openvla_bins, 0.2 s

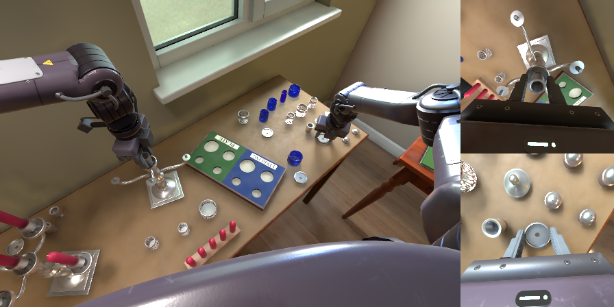R 387 -68 888, 10 33 94, 93 31 -20, 45. L -236 13 603, 0 55 83, 5 -83 55, 35. Base. Camera 1499, 0 -55 -83

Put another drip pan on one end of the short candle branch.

128 128 128 128 128 128 82 129 128 128 128 81 58 80 128 128 128
